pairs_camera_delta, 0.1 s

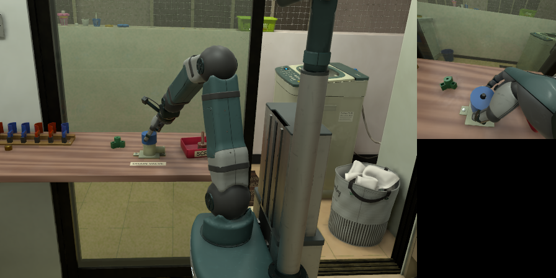R -222 -15 1480, -57 74 36, 21 -29 93, 39, tips 14 9 125, 16 82 126, 7 45 63. Base. Camera 622, 4 -93 -37

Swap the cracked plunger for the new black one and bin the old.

position x=-1 y=+0 z=-1 rotation rx=-0.3 ry=-0.1 rz=+0.1 grip=+10 thumb thumb_x=+1 thumb_y=-7 thumb_z=-1 index index_x=+0 index_y=+8 index_z=-1 middle middle_x=+0 middle_y=-2 middle_z=+7 | base forward=+0 left=+0 turn_left=+0.0
